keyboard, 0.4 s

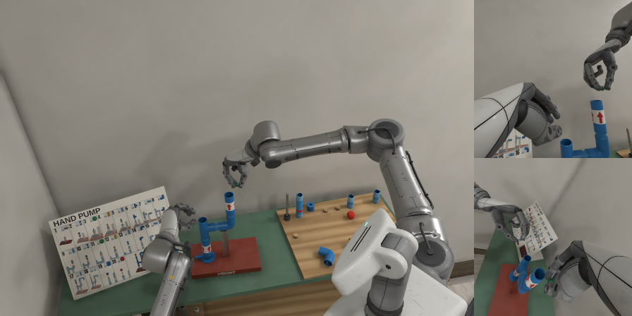R -55 932 1146, 0 100 -1, -91 0 42, 7, tips 16 37 135, 26 58 135, 6 62 135, -11 47 60. L -209 1001 1061, 46 59 66, 28 61 -74, 12, tips 16 -37 134, 26 -64 135, 6 -65 135, -11 -44 71. Base. Camera 1300, -3 58 81, 100 6 0

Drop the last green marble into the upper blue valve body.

R> a24 f21 s6 x7 thumb 0 0 -1
